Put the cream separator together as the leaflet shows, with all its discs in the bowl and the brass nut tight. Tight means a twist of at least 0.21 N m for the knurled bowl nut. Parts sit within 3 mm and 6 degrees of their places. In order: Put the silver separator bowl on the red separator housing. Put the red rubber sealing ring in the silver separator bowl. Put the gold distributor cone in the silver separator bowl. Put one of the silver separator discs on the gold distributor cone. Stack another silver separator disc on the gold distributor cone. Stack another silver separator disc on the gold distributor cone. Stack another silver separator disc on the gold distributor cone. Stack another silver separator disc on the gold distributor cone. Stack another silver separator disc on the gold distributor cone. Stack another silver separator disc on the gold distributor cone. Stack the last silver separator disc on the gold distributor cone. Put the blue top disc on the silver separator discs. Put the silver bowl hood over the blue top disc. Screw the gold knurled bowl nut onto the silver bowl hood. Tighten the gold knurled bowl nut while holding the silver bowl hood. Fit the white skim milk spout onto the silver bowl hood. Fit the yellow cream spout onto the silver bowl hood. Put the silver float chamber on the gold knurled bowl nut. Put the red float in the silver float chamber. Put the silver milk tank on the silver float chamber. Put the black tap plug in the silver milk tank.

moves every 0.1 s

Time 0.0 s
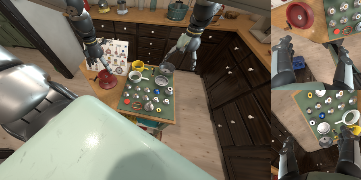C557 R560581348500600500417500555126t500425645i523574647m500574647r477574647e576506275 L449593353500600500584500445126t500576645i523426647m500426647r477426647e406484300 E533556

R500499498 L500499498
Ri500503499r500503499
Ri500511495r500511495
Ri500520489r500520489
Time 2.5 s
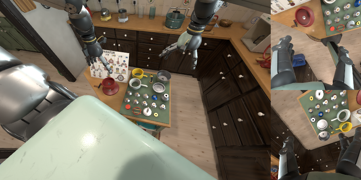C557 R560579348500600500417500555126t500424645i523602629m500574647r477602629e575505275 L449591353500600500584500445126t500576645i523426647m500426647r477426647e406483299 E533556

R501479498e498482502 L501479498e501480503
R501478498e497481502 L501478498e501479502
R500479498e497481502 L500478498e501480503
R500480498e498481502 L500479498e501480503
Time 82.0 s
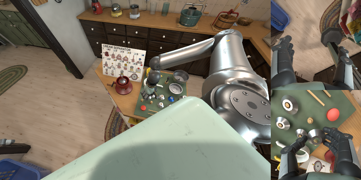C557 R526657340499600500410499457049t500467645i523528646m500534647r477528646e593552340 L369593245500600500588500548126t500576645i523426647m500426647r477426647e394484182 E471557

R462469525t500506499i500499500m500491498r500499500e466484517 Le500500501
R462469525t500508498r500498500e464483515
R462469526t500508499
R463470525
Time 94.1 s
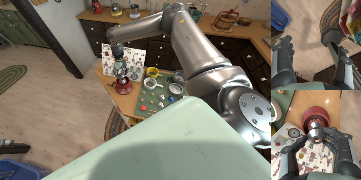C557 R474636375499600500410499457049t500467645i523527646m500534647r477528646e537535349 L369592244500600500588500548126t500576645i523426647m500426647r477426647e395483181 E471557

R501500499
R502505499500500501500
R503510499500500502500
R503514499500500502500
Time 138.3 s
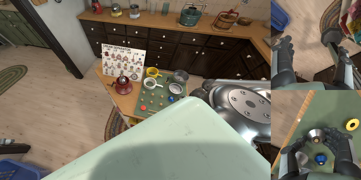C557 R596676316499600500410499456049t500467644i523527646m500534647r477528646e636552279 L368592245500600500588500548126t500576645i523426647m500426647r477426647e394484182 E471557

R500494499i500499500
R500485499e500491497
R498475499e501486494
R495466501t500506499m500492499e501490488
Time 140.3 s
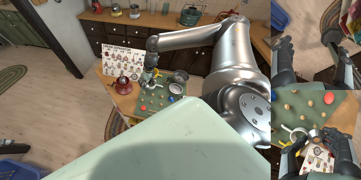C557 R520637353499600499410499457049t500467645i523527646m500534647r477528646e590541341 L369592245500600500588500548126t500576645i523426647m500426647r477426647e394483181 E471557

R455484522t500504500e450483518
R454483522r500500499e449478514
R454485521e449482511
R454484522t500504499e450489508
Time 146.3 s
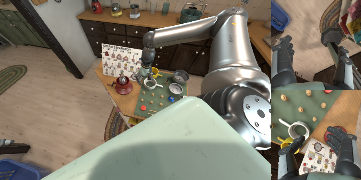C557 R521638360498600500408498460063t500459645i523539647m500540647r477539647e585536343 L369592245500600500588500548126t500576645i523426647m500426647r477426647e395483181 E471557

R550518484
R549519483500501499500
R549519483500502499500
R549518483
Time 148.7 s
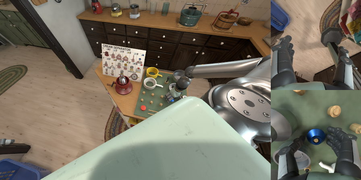C557 R581676340499600500406499467063t500459645i523539647m500540647r477539647e625553307 L369592245500600500588500547126t500576645i523426647m500426647r477426647e394483181 E471557

R500500499
hold
Rt500502500i500498500m500498500r500498500
Rt500505500i500495500m500495500r500495500
hold
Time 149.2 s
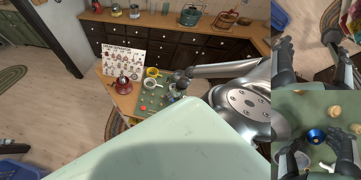C557 R581676340499600500406499467060t500461645i523538647m500538647r477537647e625553308 L369592245500600500588500547126t500576645i523426647m500426647r477426647e394483182 E471557

Rt500505500i500495500m500495500r500495500
Rt500505500i500495500m500495500r500495500
Rt500502500i500499500m500499500r500499500
Rt500503499i500499499m500498499r500499499
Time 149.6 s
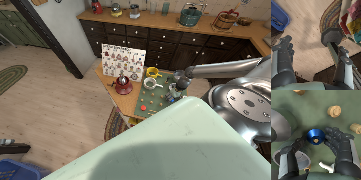C557 R581676340499600500406499467052t500465645i523533647m500534647r477533647e625553308 L369592245500600500588500548126t500576645i523426647m500426647r477426647e394483182 E471557

Rt500507498i500498499m500496499r500498499
Rm500495499r500497499
Rt500507499i500497500m500494499r500497500
Ri500497500m500493499r500497500
Rm500492499
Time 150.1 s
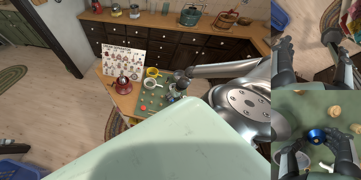C557 R581676340499600500406499467050t500467644i523529646m500535647r477529646e625553308 L369592245500600500588500547126t500576645i523426647m500426647r477426647e394483182 E471557

Rt500506499i500498500m500491499r500498500
R500497499
R500489499t500507499
R499480500
R494471501
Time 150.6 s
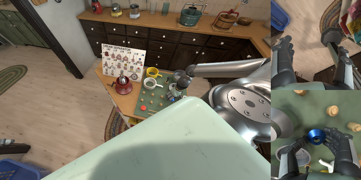C557 R581671340499600500406499467050t500468644i523528646m500535647r477528646e627553305 L369592245500600500588500547126t500576645i523426647m500426647r477426647e394483181 E471557

R486465503
R472469508
R459475513
R452479516
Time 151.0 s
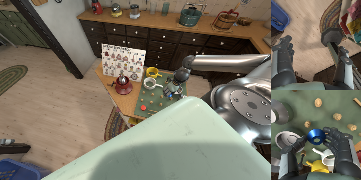C557 R569658344499600500406499467050t500468645i523528646m500535647r477528646e624552310 L368592245500600500588500548126t500576645i523426647m500426647r477426647e394483182 E471557

R450479515
R452479514
R452479514
R452480514
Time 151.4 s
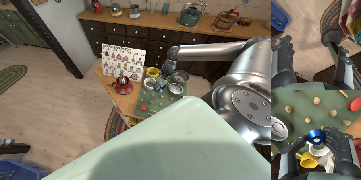C557 R548650351499600500406499467050t500468645i523528646m500535647r477528646e611550326 L369592245500600500588500547126t500576645i523426647m500426647r477426647e394483181 E471557

R452480514
R452480515
R451479515e455485528
R452480514e452477525 Le499501501
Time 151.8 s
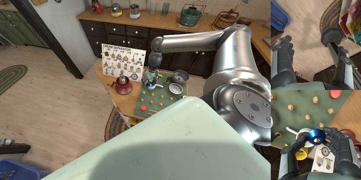C557 R526642358499600499405499467050t500468645i523528646m500535647r477528646e593546339 L369593245500600500588500547126t500576645i523426647m500426647r477426647e394484181 E471557

R452480515500500500500e450475521
R453479515m500490499r500498500e450473516
R452478515e449478513
R453480515e451483509
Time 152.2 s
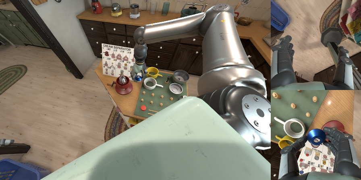C557 R505632365499600499405499467050t500468645i523528646m500535647r477527646e572535347 L369592245500600500588500547126t500576645i523426647m500426647r477426647e395483181 E471557

R451483515e448483506
R451489515e446487503
R451495515
R457506513t500506499
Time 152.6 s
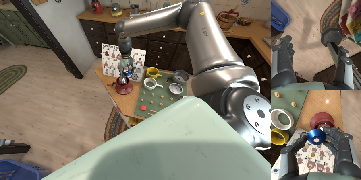C557 R484627372499600499405499467050t500468645i523528646m500535647r477527646e549529349 L369592245500600500588500547126t500576645i523426647m500426647r477426647e395483181 E471557

R466515510
R482521506
R496521502r500499499
R502513500
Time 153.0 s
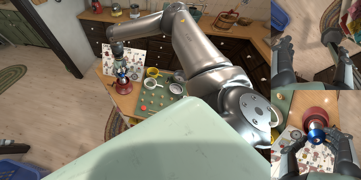C557 R474636375500600499406499467050t500468645i523528646m500535647r477527646e538535349 L369592244500600500588500547126t500576645i523426647m500426647r477426647e395483181 E471557

hold
hold
hold
R501499499r500499500
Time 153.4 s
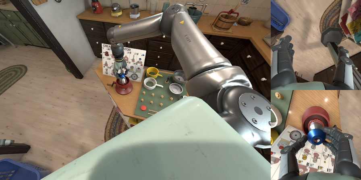C557 R474637375499600499406499467050t500468645i523528646m500535647r477527646e538536349 L369592244500600500588500548126t500576645i523426647m500426647r477426647e395483181 E471557

hold
hold
R503499500
hold
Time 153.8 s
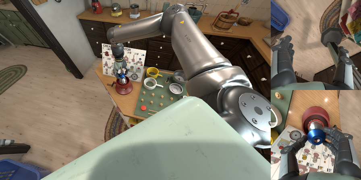C557 R474637375499600499406499467050t500468645i523528646m500535647r477527646e538536349 L369592244500600500588500548126t500576645i523426647m500426647r477426647e395483181 E471557

hold
hold
R501503499499500501500
R502507499499500502500
R502511499499500502500
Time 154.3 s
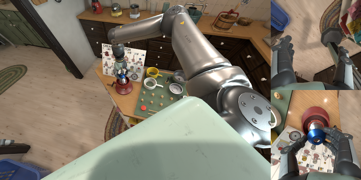C557 R475638375498600498406497467050t500468645i523528646m500535647r477527646e539537349 L369592244500600500588500547126t500576645i523426647m500426647r477426647e395484181 E471557

R501512499
R501511500
R501511499
R501510499
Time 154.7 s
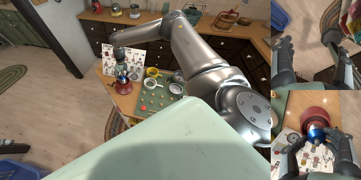C557 R474644375497600498406496467050t500468645i523528646m500535647r477527646e539540349 L369592244500600500588500548126t500576645i523426647m500426647r477426647e395483181 E471557

R501509500
R501505500
hold
hold
R502499499t500505499m500493499
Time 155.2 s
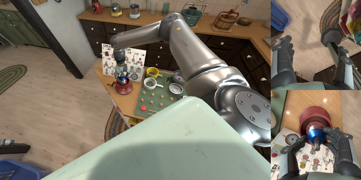C557 R474646375497600498406496467050t500468645i523528646m500535647r477527646e538542349 L369592244500600500588500547126t500576645i523426647m500426647r477426647e395483181 E471557

Rt500502500m500497500r500499500
Rt500499500m500501500r500501500
Ri500501500
Rt500499500i500502500m500501500r500502500
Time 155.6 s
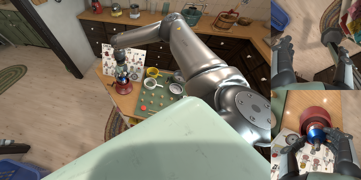C557 R474646375497600498406496467053t500466645i523528646m500536647r477528646e538542350 L369592244500600500588500547126t500576645i523426647m500426647r477426647e395483181 E471557

Rt500499500m500501500
Rt500497500i500504500m500503500r500503500
Rt500493500i500509501m500506500r500509501
Rt500490500i500512501m500509500r500512501
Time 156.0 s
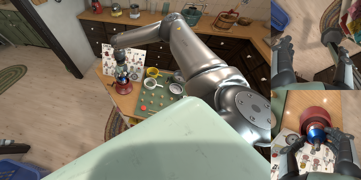C557 R474646375497600498406496467058t500464645i523533646m500539647r477532646e538542350 L369592244500600500588500547126t500576645i523426647m500426647r477426647e395483181 E471557

Rt500489500i500513500m500510499r500514500
Rt500488500i500513500m500511499r500513500
Rm500507500
Rm500503500
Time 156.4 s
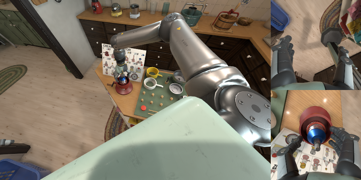C557 R474646375497600498406496467082t500451645i523548647m500551647r477547647e538542350 L369592244500600500588500547126t500576645i523426647m500426647r477426647e395483181 E471557

Rm500499500r500503500
hold
Rr500501500
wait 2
R501497499
R501489499e498492499
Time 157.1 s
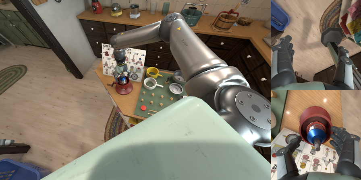C557 R474646375497600498406496467084t500449645i523549647m500550647r477550647e538542349 L369592244500600500588500547126t500576645i523426647m500426647r477426647e395483181 E471557

R502479499
R506467499
R512460497500499500500
R526466492500497500500
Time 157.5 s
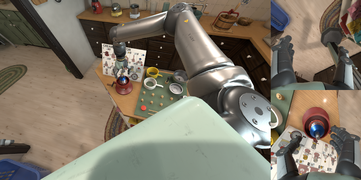C557 R477633375497600498406496467084t500449645i523549647m500550647r477550647e543534349 L369592244500600500588500547126t500576645i523426647m500426647r477426647e395483181 E471557

R540479487500494499500
R550491486500493499500e545489497
R554500485500492500500
R554507484500491500500
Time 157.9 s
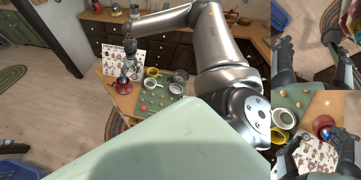C557 R496628369497600499410497457084t500449645i523549647m500550647r477550647e563529348 L369592244500600500588500548126t500576645i523426647m500426647r477426647e395484181 E471557

R554511483500491499500
R552512484500490499500
R553513484500490499500
R552512484500490500500e544508482
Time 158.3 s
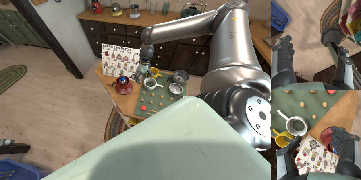C557 R519634362498600499417498444084t500449645i523549647m500550647r477550647e585533342 L369592245500600500588500548126t500576645i523426647m500426647r477426647e395484181 E471557

R553512483500490500500
R552512484500490499500
R552513484500490499500
R551513484501490500500
